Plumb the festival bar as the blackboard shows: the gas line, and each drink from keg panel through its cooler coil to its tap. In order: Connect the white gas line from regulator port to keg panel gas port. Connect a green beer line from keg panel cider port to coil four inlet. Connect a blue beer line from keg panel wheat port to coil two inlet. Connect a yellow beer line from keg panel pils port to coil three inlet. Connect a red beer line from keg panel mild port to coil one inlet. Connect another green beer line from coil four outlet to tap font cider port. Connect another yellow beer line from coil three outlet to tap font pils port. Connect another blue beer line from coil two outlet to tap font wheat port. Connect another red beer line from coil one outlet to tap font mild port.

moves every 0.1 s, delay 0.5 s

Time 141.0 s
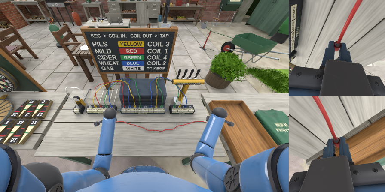C550 R633692337525596514539477589015e573652265 L436692336475596515537524410015e450656250 E500550

R478475507510509513500 L511475506509490487500
R476474507510509513500 L511474507509490487500
R475473507509509513500 L512473507510491488500
R473472508510509513500 L513472507510491488500
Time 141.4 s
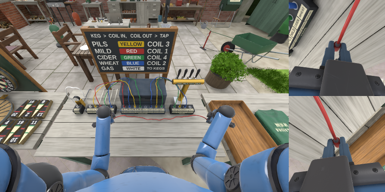C550 R624681339509596526556473578015e574652264 L440681339491596528555528421015e449656249 E500550

R472472508510509512500 L514472508510490487500
R470470508510510512500 L514470509510490487500
R467469509510510513500 L515469509510491487500
R464467510510509513500 L517467509510491487500
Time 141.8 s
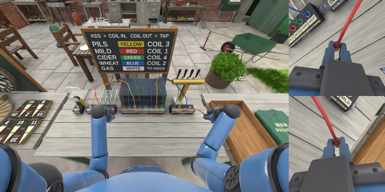C550 R614670342496591540572475565015e573653263 L445670342504591541571526435015e449656249 E500550

R461466510510508513500 L518466509510491487500
R459466510510508512500 L518465510509491488500
R458465511509508510500 L519465511508492489500
R457466511507507509500 L519466512507493491500
